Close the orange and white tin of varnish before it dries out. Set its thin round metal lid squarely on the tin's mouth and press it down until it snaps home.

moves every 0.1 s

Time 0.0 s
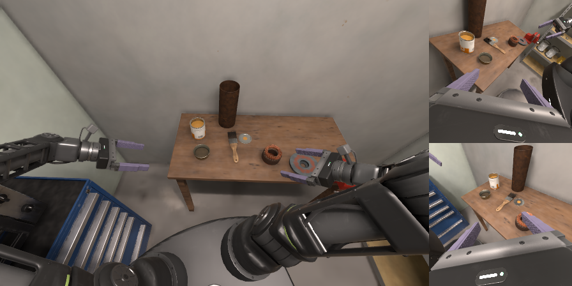C553 R572640334444561556564489576110e561539264 L433639337576559527544483412110e402552252

L500499499
R498503506499499499500
R494509515498498498500
R490517525497497497500 L500500500
R487524534496496496500
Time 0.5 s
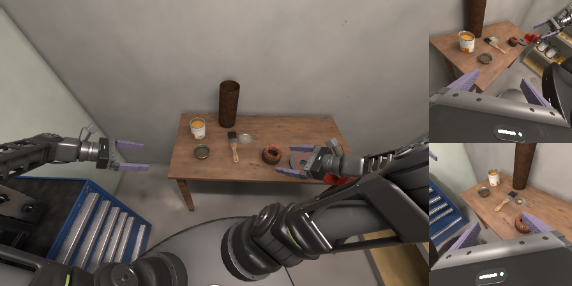C553 R569646342444565551560490579110e564540268 L433639338576559527544483412110e402552252

R485527540495495495500
R484527541495495495500
R484527541496495495500
R484527541496495495500
R485527540495495495500
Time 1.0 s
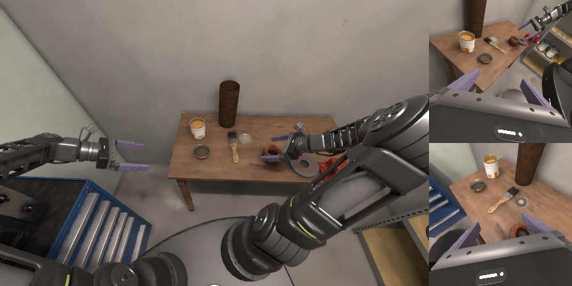C553 R560661365445574539550493586110e572546287 L433639337576559527544483412110e402552252

R485527540495496494500
R484526541496496494500
R485526541496495494500
R485527540495494494500
R485528540494494494500
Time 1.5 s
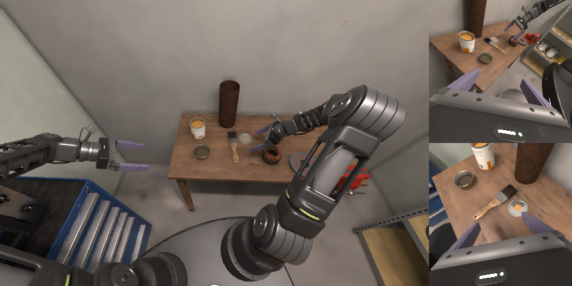C553 R551677387449583525540497591110e573558311 L433639337576559527544483412110e402552252

R486527540495495494500
R486528540497496496500
R487526535499498497500
R490522528499499498500
R493516520
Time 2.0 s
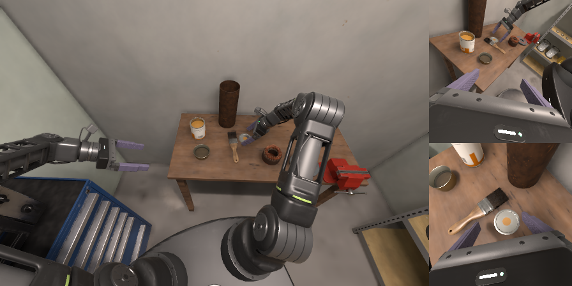C553 R544691406453586517535501594110e566575330 L433639337576559527544483412110e403552251

R496511512500500499500
R498505507
hold
R500500500
hold
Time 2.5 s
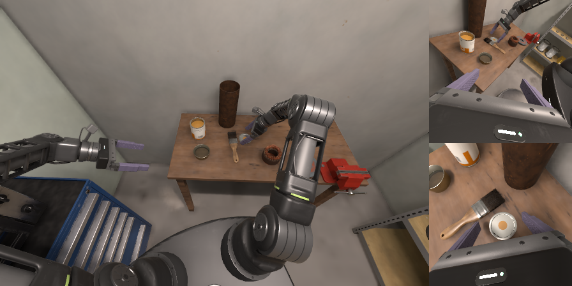C553 R543693409453587517535500594110e565579333 L433639337576559527544483412110e403552251

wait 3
R501498498
hold
R500498499
hold
hold
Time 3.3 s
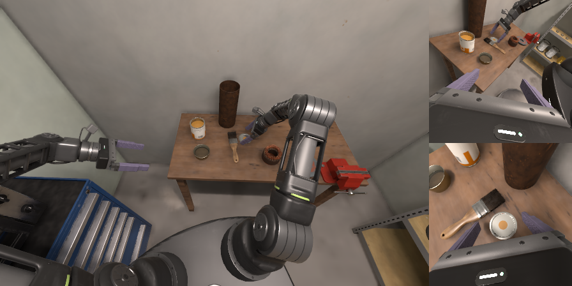C553 R543693409453587517535500594110e565579333 L433639337576559527544483412110e403552251

R500500499500499499489
R501502499
R500504500
R501505500
R500505499
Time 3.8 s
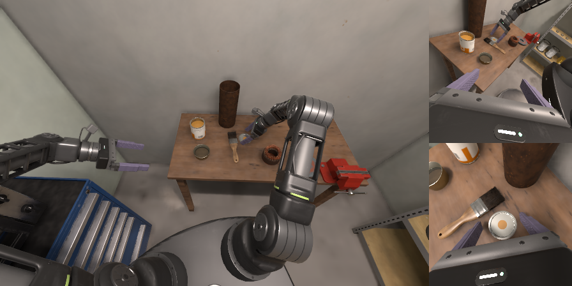C553 R544695409454587516534500594099e564580334 L433639337576559527544483412110e403552251

R500504499
R500504499
R500504500
R500505500
R500505499
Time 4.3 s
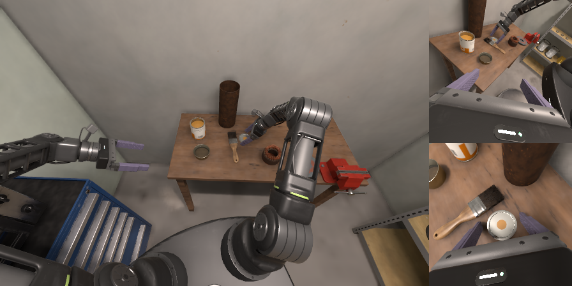C553 R544697409454587517534500594099e565582335 L433639337576559527544483412110e403552251

R500499499
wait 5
R500499499500500500461
hold
hold
hold
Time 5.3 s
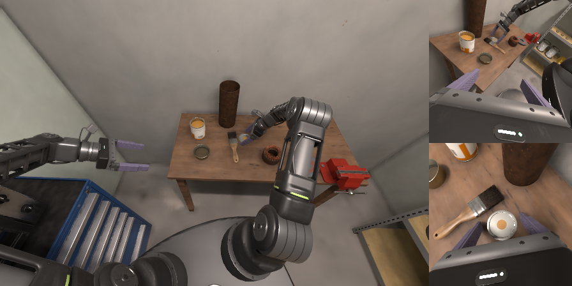C553 R544697409454587517534500594094e565582334 L433639337576559527544483412110e403552251

hold
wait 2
R500499499
hold
hold
R497492499500502500500
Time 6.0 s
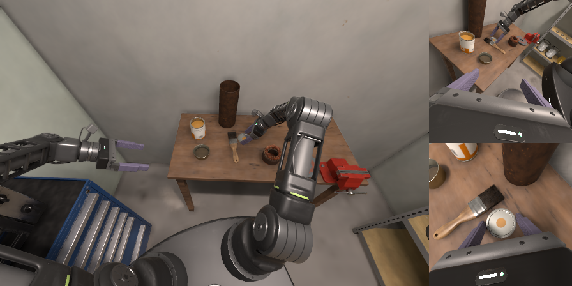C553 R544697409454587517534500594081e565582334 L433639337576559527544483412110e403552251

R492484499500504500500
R487474500500506500500
R484467501500507500500
R478460499500509500500
R474457497500512500500
